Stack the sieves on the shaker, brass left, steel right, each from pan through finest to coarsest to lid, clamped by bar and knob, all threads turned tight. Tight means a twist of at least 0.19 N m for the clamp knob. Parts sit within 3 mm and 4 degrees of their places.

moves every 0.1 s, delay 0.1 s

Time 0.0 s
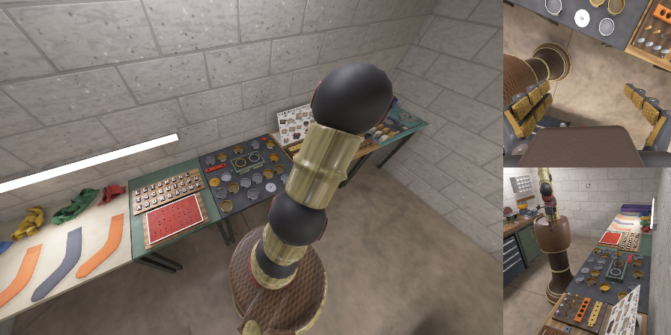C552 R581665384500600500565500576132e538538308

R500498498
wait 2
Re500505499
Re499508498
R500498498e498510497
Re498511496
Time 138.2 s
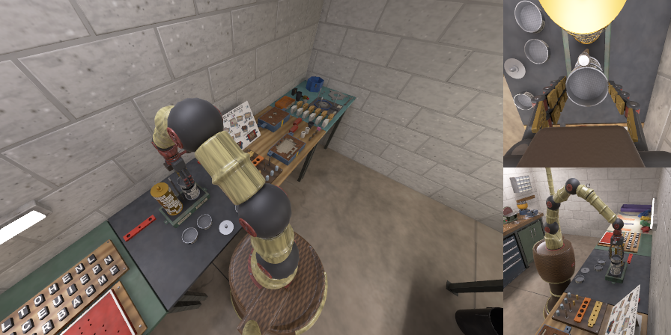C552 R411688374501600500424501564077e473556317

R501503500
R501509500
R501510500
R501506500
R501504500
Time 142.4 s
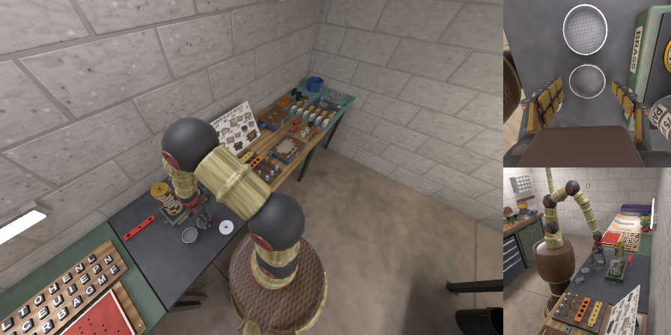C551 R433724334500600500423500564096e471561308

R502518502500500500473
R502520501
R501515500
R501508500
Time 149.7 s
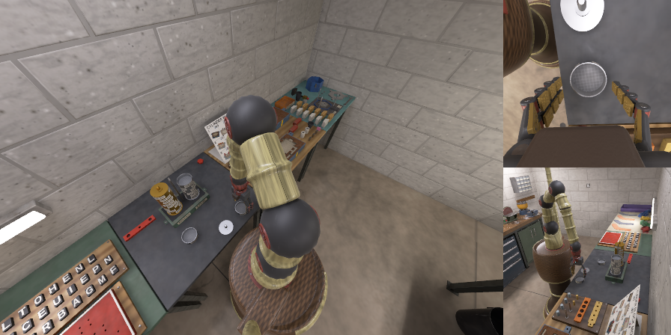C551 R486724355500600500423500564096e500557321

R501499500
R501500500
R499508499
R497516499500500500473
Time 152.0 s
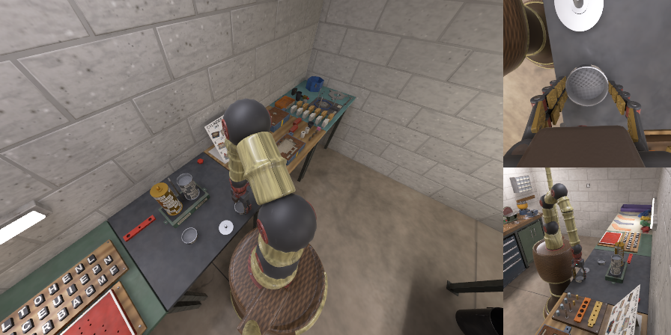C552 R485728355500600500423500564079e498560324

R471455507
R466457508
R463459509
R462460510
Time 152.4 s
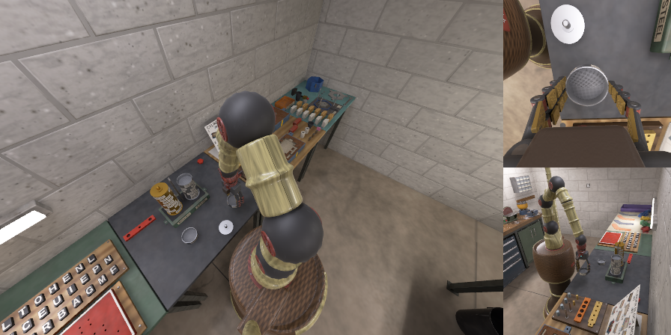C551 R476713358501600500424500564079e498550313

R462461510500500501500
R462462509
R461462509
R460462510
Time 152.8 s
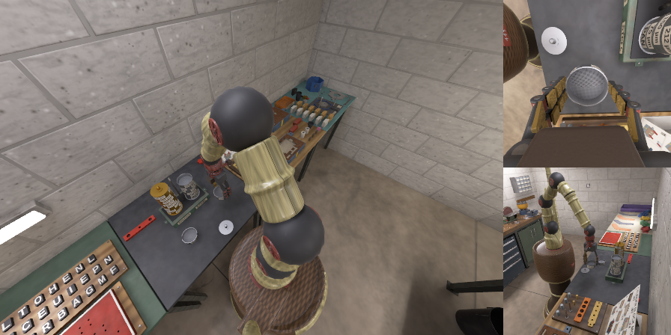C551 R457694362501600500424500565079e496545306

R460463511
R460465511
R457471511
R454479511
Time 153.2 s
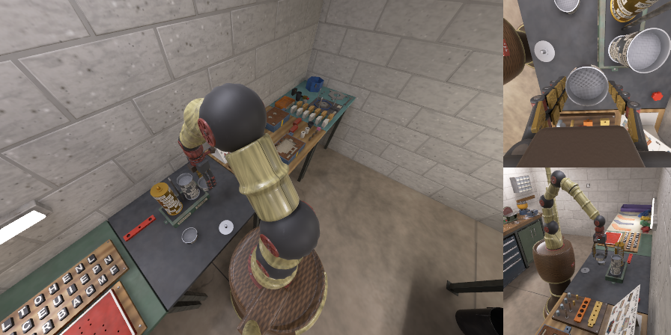C551 R442680366501600500424501565079e493544305

R454490511
R457498511
R465503509
R473503507
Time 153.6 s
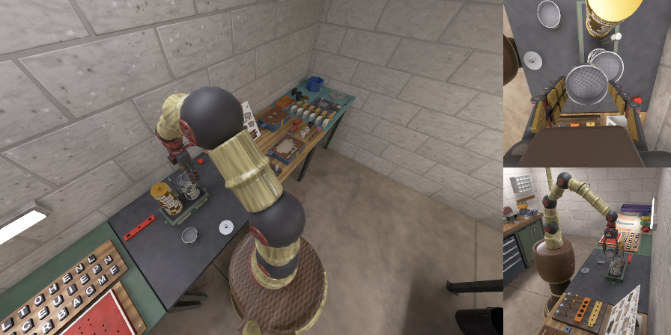C552 R420674372501600500424501565078e483548310

R483502504
R490501502
R496500501
hold
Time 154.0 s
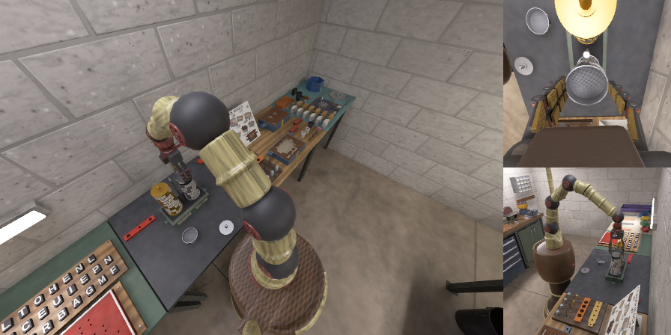C552 R411675374500600500424500565078e477551313

hold
hold
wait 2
R502498501
hold
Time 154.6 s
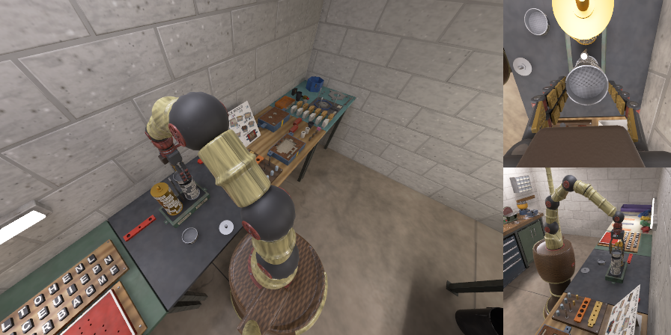C552 R410676374500600500424500565078e477551313

R502498500
hold
hold
R503503501
R504508502
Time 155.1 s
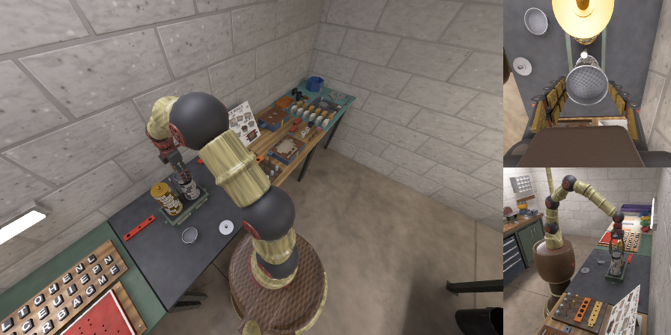C552 R411676375500600500424500565078e477551313

R503510501
R502507500
R502505500
R501503500500500500517
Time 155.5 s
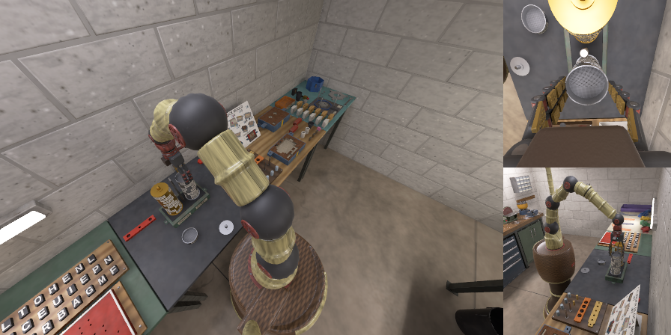C552 R411680375500600500424500565078e476553315

R501501500
hold
hold
hold
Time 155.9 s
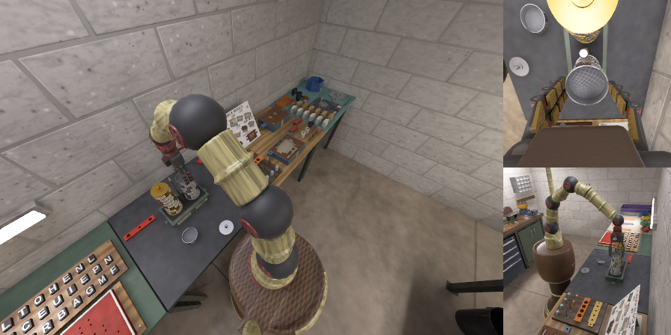C552 R411681375500600500424500565080e475553315

hold
hold
hold
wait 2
R502489499
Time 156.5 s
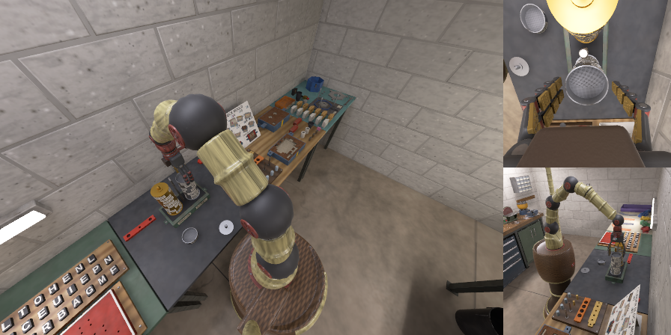C552 R411681375500600500424500565095e475553315

R503479498
R508473490
R516474479
R522480467
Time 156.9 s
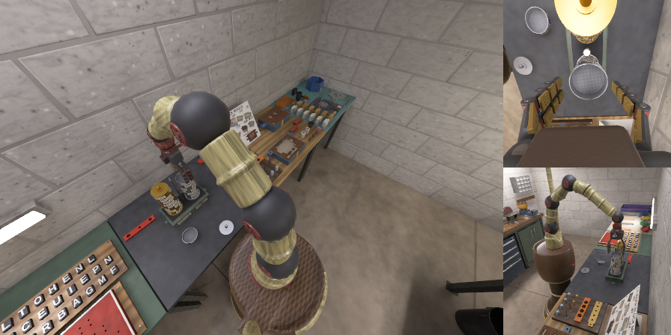C552 R412676374500600500424500565095e479550312

R524490458
R521503454
R516513455
R508525458
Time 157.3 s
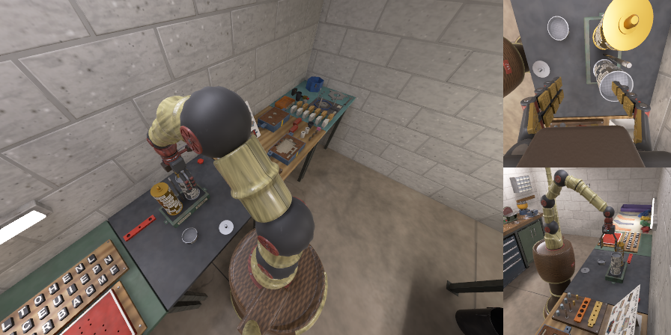C551 R421670357500600501424499565095e488543300

R502532462
R499539466
R497541470
R497542472
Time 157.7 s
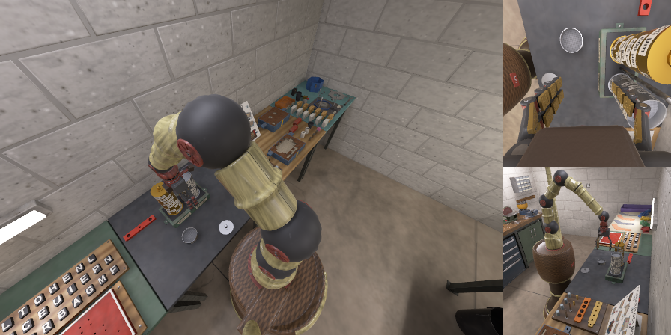C551 R422684340500600500424500565095e486544297

R497542473
R497542473
R496542473
R496539475
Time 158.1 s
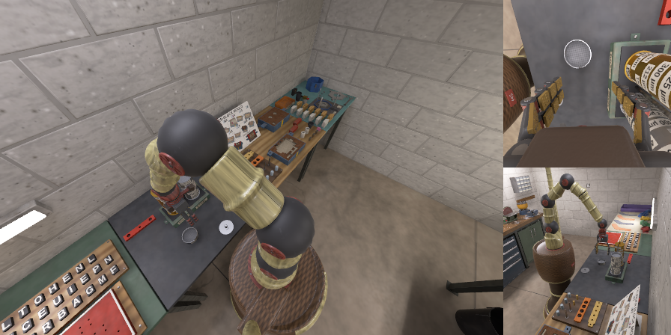C551 R420703328501600500424501565095e476551297

R497535478
R497528483
R498522487
R499514491
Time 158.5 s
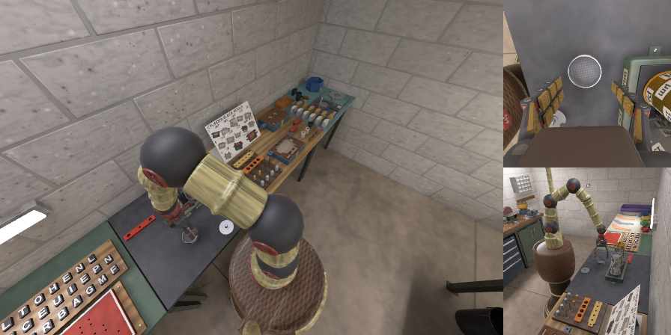C551 R418719319501600500424501565095e466559298

R501509494
R500503497
hold
R501498500
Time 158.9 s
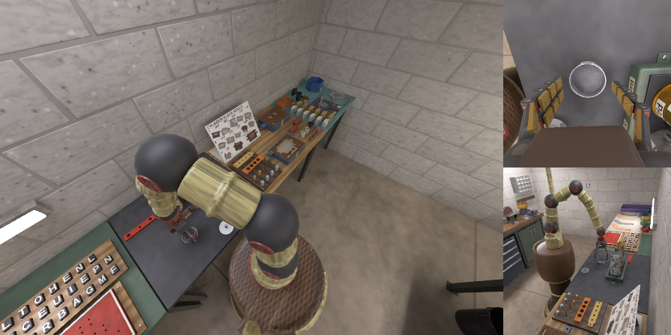C551 R418724316500600500424500565095e463562297

hold
R501500500
R501508500
R501516500500500500473
R501518501
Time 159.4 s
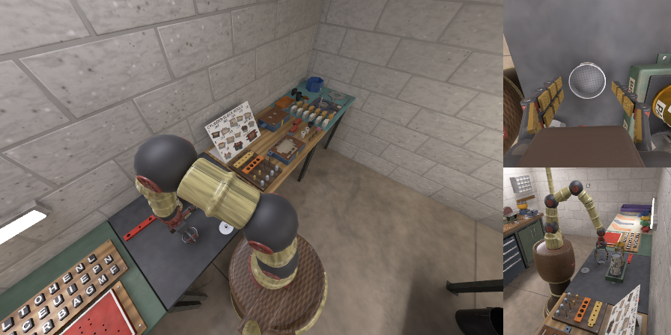C551 R417726316500600500424500565095e461563298

R500515501
R502508500
hold
hold
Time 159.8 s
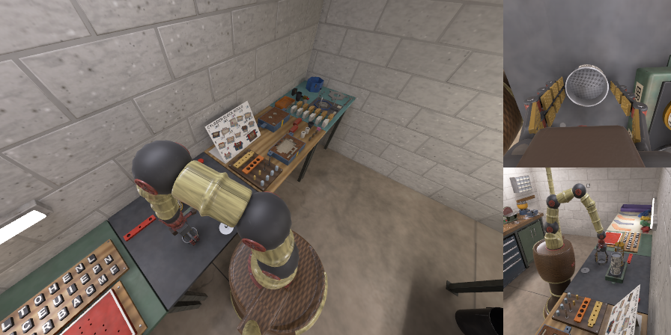C551 R418733316501600499424501565087e458568299

hold
hold
hold
hold
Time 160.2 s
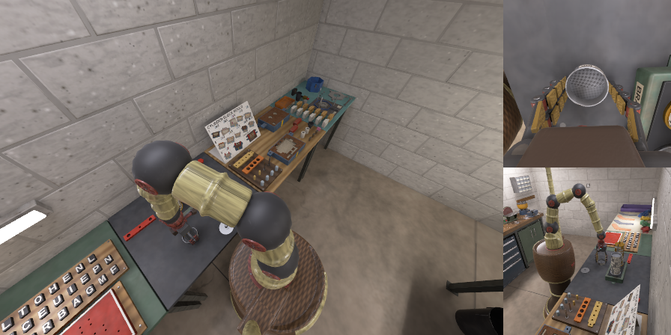C551 R418733316500600500424500565079e457568299

hold
R501497500
hold
hold
hold
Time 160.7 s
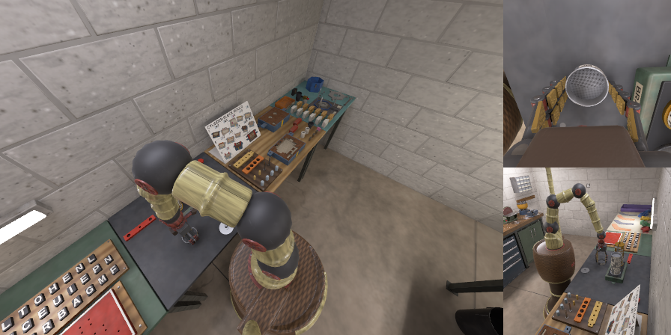C551 R417732316500600500424500565079e458568299

R501489500
R501478502
R502465507
R504456514
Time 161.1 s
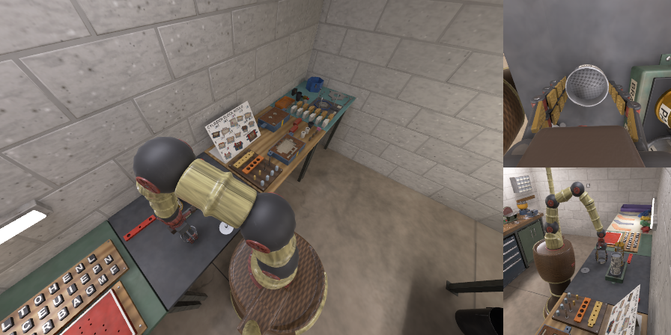C551 R418726316500600500424500565079e461565298

R504452520
R505452524
R505453527
R505454528
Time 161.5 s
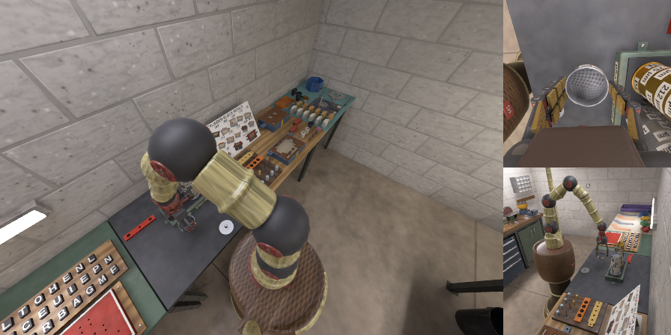C551 R419706325500600499424500565079e472554297

R505454528
R505454529
R505455529
R505455530
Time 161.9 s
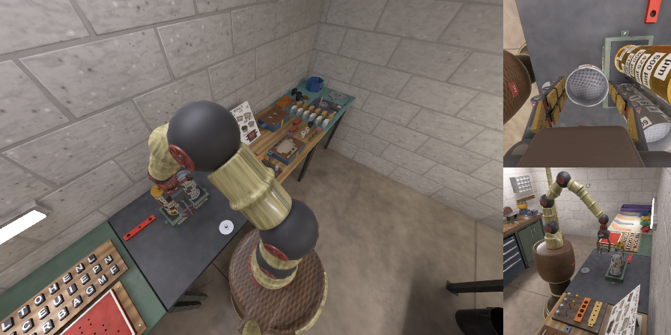C551 R420687337500600499424500565079e483546297

R504457533
R502461536
R499470542
R495480546
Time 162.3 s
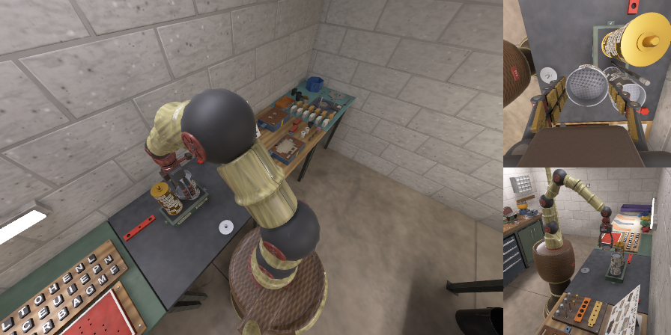C551 R421670352500600499424500565079e489542298

R489492544
R485500538
R484504529
R484503520
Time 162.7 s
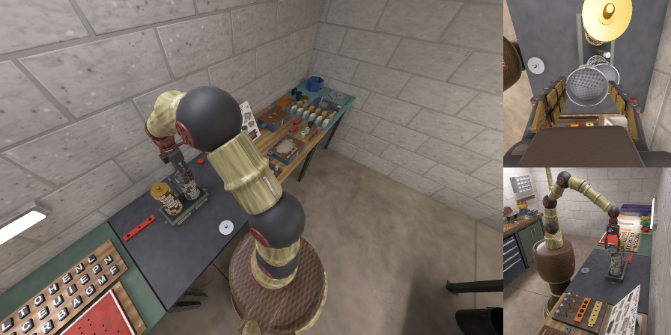C552 R416668369501600499424501565079e484545307

R488501512
R492500507
hold
R500499500500500501500
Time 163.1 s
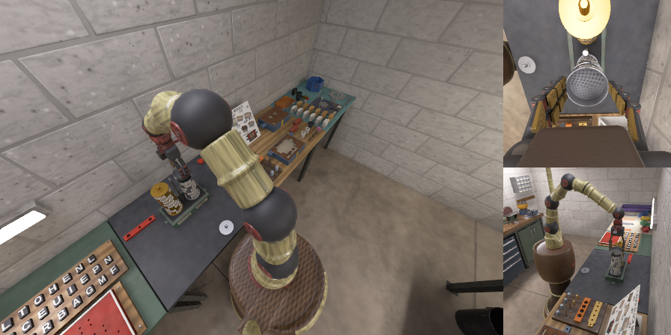C552 R411669375501600500424501565079e479549312

hold
hold
R502499500
hold
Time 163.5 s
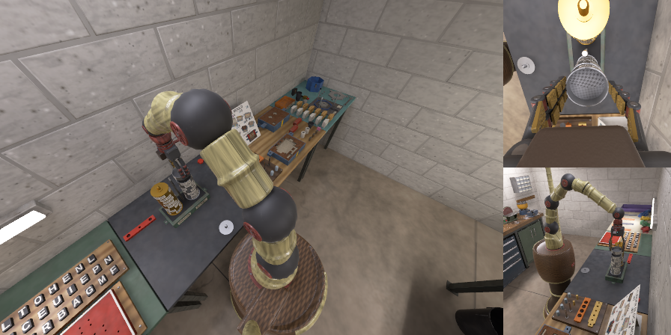C552 R411669375500600500424500565079e479549312

R502499500
hold
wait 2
R501504499
R501509499
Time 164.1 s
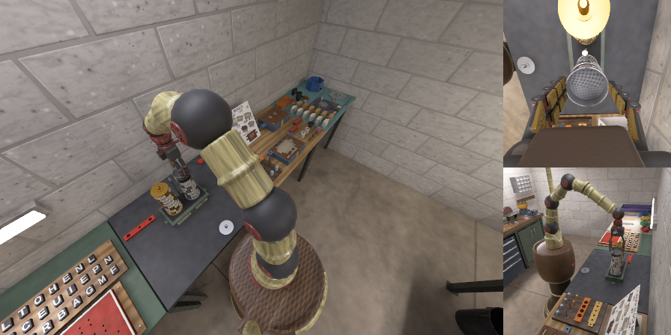C552 R411669375500600500424500565079e479549312

R501510499
R501507500
R501504499
R502503499500500500517
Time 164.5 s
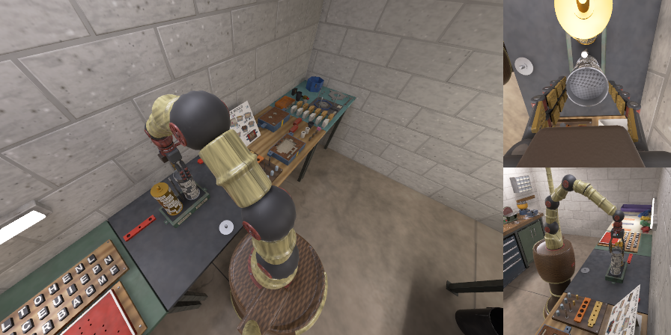C552 R411674374500600500424500565079e477551313

R501501500
hold
R501500500
hold
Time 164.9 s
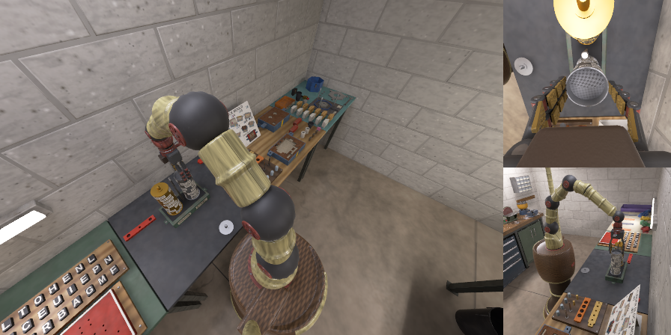C551 R411675374500600499424501565079e477551314

hold
hold
hold
hold
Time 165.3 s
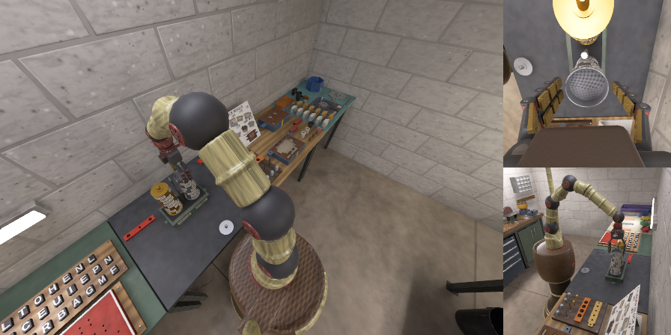C552 R411675374500600500424500565096e477551313

hold
hold
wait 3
R501488500
R503479498
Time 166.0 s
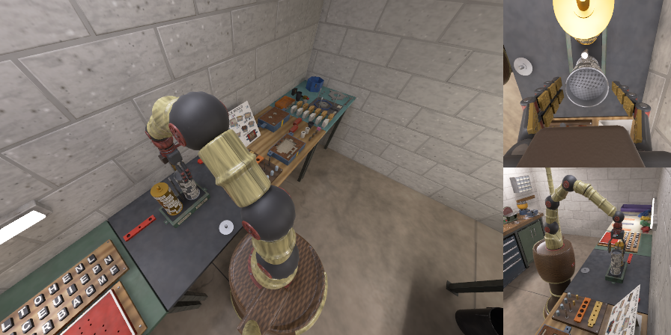C552 R411675374500600499424501565096e477551313

R511473492
R521474484500500500460
R530480476500500500460
R537489470500500500460
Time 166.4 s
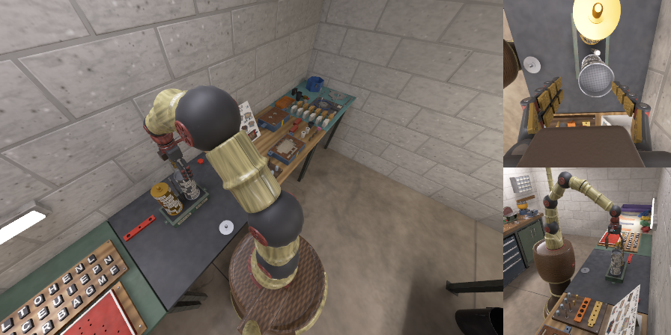C552 R415666371500600500424500565096e483546307

R540501468
R540511469499500499460
R537520471499500499460
R534526473499500499464
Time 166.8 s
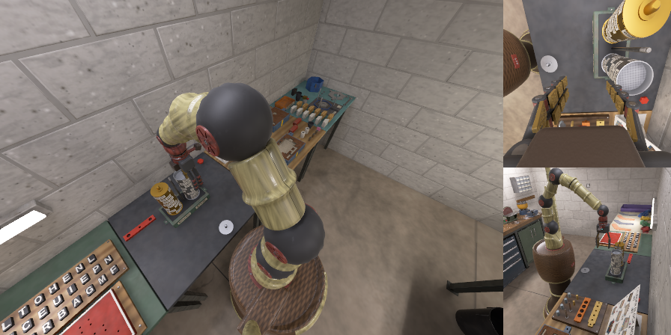C551 R432667356499600500424499565071e495540297

R532531474
R530534475
R528536477500500500500
R527538479
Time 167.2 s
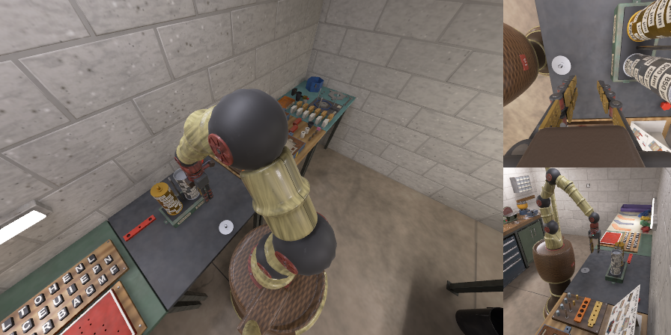C551 R445681345500600500424500565040e500540293

R525540480
R523542481
R522542482
R522542483
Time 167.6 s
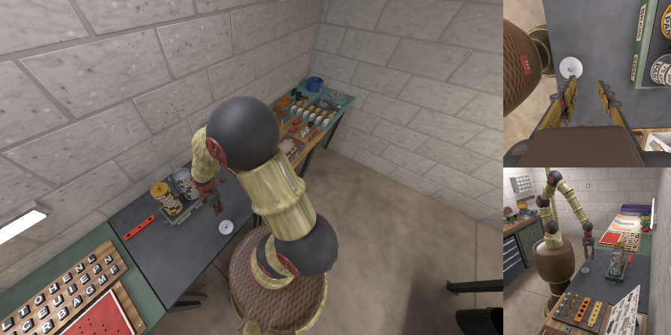C551 R455700337500600500424500565040e497543295

R520539484
R518535486
R514528489
R511522491
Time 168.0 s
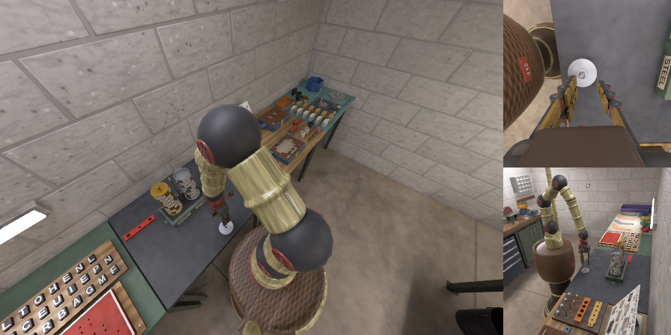C551 R463717330500600499424500565040e491550302

R508515493
R505509496
R503503498
hold
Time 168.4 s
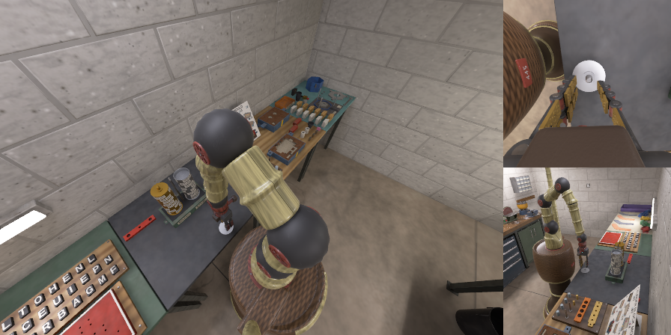C551 R466724328500600500424500565040e488555306

hold
hold
R498508501
R495517501500500500460
R497519500
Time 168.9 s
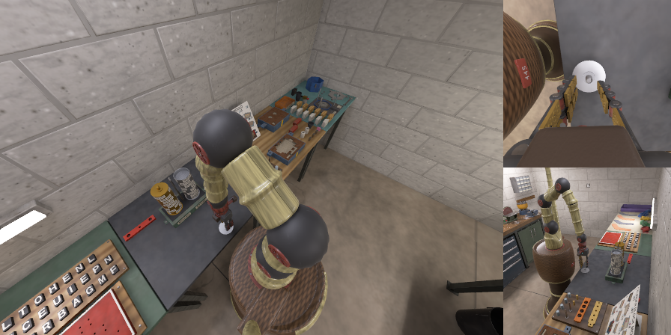C551 R465724328500600500424500565040e487556307

R499515500
R501508499
R502502499
hold
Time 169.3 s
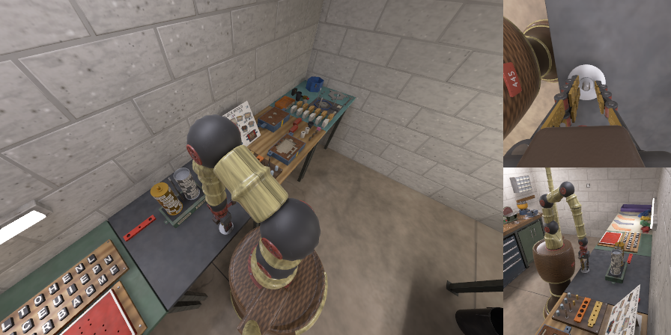C551 R464732328500600499424501565026e482562311

hold
hold
hold
R501489500
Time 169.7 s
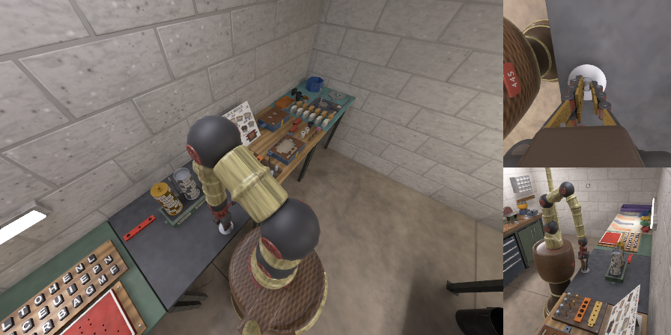C551 R464732328500600500424500565014e482562311

R500478501
R496466505
R490458509
R484454514
